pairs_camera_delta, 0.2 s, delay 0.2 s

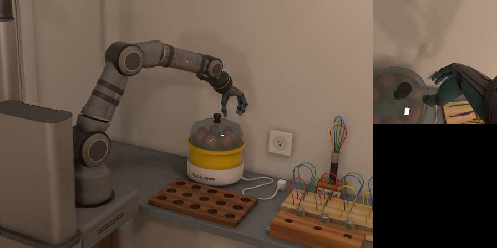R 154 -39 1964, -4 89 46, 88 -19 43, 39, tips 13 13 105, 18 65 106, 4 65 106. Base. Camera 1701, 3 -94 -33

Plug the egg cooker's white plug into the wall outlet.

position x=+53 y=+38 z=-19 rotation rx=+8.7 ry=+16.2 rz=+7.6 grip=+1 thumb thumb_x=+0 thumb_y=+0 thumb_z=+0 index index_x=+0 index_y=+0 index_z=+0 | base forward=+0 left=+0 turn_left=+0.0
